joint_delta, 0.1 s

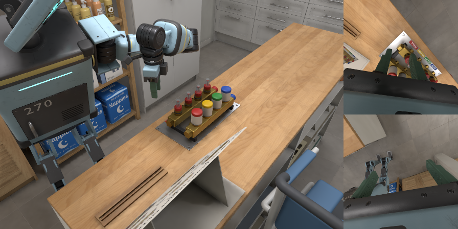R joints 40 133 6 116 -42 92 -157, 306 -394 345, 0 0 -100, 0 -100 0, 110. L joints 94 70 -42 137 -71 115 -68, 311 315 202, 0 1 -100, -69 72 1, 40. Torso joints 439. Base. Camera 989 -93 763, -62 43 -65, 59 80 -3

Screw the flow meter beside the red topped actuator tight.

R499500500501500499501500 L570463430517521480565500 B500500500
